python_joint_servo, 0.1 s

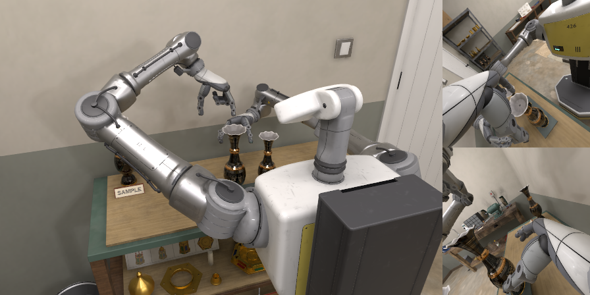R joints 78 27 -49 49 142 -91 -3, 640 22 989, -87 32 -37, 35 94 0, 99, tips 9 -7 134, 26 109 135, 7 109 136, -11 43 71. L joints 102 66 -60 102 142 -83 -41, 521 126 1164, 0 0 -100, 32 95 0, 62, tips 10 3 133, 16 -105 135, 7 -47 80, -11 -44 71. Torso joints 605. Base. Camera -467 382 1593, 85 -23 -48, -28 -96 -3
right.servo_j([1.367, 0.467, -0.862, 0.850, 2.478, -1.591, -0.060])
right.gripper.move(0.099)
right.move_thumb(0.009, -0.007, 0.134)
right.move_index(0.026, 0.109, 0.135)
right.move_middle(0.007, 0.109, 0.136)
right.move_ring(-0.011, 0.043, 0.071)
left.servo_j([1.781, 1.157, -1.046, 1.774, 2.482, -1.441, -0.712])
left.gripper.move(0.062)
left.move_thumb(0.010, 0.003, 0.133)
left.move_index(0.016, -0.105, 0.135)
left.move_middle(0.007, -0.047, 0.080)
left.move_ring(-0.011, -0.044, 0.071)
torso.move(0.605)
base.move(0.000, 0.000, 0.000)

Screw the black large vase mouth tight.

right.servo_j([1.395, 0.445, -0.851, 0.775, 2.470, -1.635, -0.072])
right.gripper.move(0.100)
right.move_thumb(0.010, -0.006, 0.134)
left.servo_j([1.795, 1.277, -1.076, 1.827, 2.485, -1.405, -0.646])
torso.move(0.604)
